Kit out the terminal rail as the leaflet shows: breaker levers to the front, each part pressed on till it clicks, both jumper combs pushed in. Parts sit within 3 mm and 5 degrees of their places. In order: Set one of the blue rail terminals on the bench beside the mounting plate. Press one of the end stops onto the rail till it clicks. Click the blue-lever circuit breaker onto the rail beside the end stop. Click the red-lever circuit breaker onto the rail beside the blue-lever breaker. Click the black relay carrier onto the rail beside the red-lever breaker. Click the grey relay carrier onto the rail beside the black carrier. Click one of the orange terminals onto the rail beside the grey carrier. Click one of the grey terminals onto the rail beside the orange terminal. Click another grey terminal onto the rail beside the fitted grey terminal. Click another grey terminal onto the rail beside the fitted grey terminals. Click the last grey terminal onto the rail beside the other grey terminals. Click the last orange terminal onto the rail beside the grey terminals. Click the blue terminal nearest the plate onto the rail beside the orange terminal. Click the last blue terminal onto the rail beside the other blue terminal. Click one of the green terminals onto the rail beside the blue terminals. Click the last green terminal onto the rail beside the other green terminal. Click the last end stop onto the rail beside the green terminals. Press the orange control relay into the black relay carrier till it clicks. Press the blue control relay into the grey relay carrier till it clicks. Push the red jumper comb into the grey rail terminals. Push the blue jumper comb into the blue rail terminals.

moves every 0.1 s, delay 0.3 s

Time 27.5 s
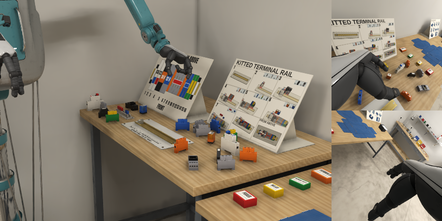C516 R405560516500600500571500430096t515488623i521606624m504606625e329555529 L512584658501551414407469480035t515488624i515419625m506456574e451495709

L487501447443469534500
L488503457442467538500
L488506463441466541500
L484513469440466543500
L479520474440465545500
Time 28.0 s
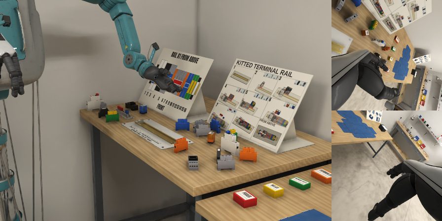C516 R405560516500600500571500430096t515488623i521606624m504606625e329555529 L507582628551470419455411505035t515488624i515419625m506456574e448521705

L472526476442465546500
L465530476445465546500
L458531473448465546500e469541476
L451528470452466545500e470535474
L447524467457468543500e470530474
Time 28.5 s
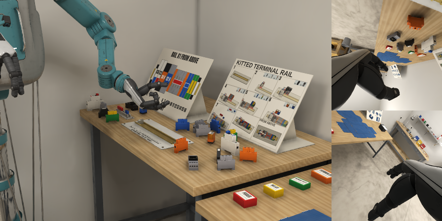C516 R405560516500600500571500430096t515488623i521606624m504606625e329555529 L494597615599507512493452588035t515488624i515419625m506456574e435548695

L446518466462470541500e470525475
L447511466467472539500e471520476
L450504467472475535500e473516478
L455499470476479531500e476513481
L462495474481483527500e480510484
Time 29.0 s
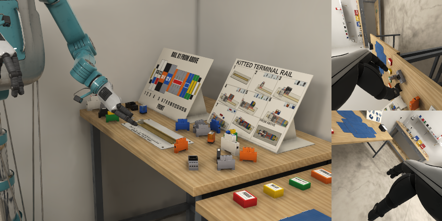C516 R405560516500600500571500430096t515488623i521606624m504606625e329555529 L466609599553581525457500590035t515488624i515419625m506456574e418564681

L470493479486487522500e484507486
L478494484490490516500e488505490
L486496490493494510500
L493498496497497505500
hold
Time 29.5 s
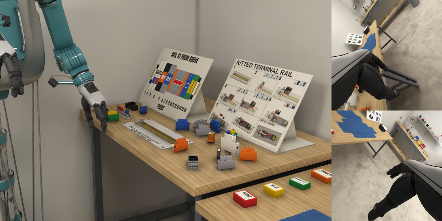C516 R405560516500600500571500430096t515488623i521606624m504606625e329555529 L444608585502600501430501571035t515488624i515419625m506456574e408569672

hold
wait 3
B502501504
B504502511
B507503519
B511504527
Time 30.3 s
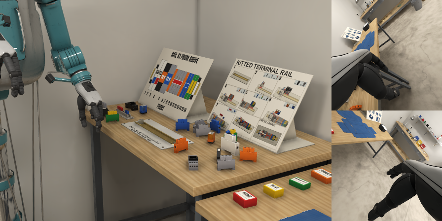C516 R406560516500600500571500430096t515488623i521606624m504606625e330555529 L443607585500600500429500570035t515488624i515419625m506456574e407569672

B514506534
B516507541
B518508547
B521509553
B523510559
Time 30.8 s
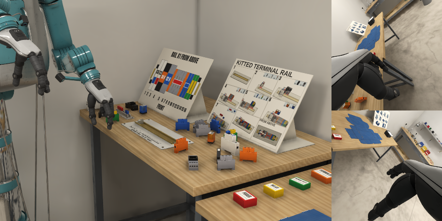C516 R424560521500600500579500439096t515488623i521606624m504606625e347555525 L453607593500600500421500562035t515488624i515419625m506456574e407569676

B524511564
B526512569
B528513572
B529514575
B530514578
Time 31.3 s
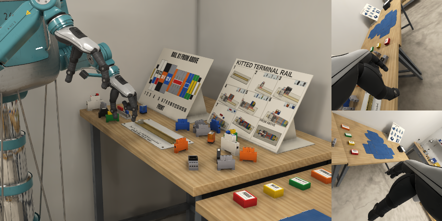C516 R458560537500600500591500459096t515488623i521606624m504606625e383555523 L470607615500600500409500541035t515488624i515419625m506456574e406569684

B530515580
L500500500 B531515580
B531514580
B530514580
B530514578
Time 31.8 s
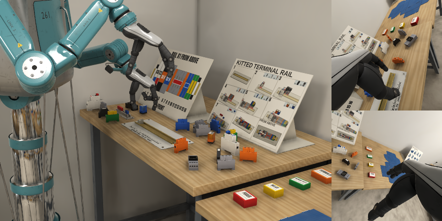C516 R500560574500600500600500492096t515488623i521606624m504606625e429555533 L485607651500600500400500509035t515488624i515419625m506456574e402569694

B529514576
B528513573
B527513570
B525512565
B523511560
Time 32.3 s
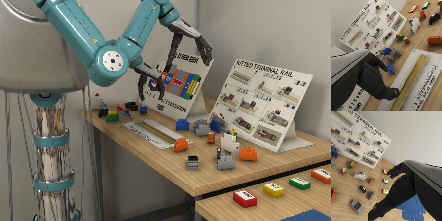C516 R522560612500600500598500519096t515488623i521606624m504606625e469555556 L488607682500600500402500482035t515488624i515419625m506456574e395569702

B521509555
B519508549
B517507543
B514506536
B511505529
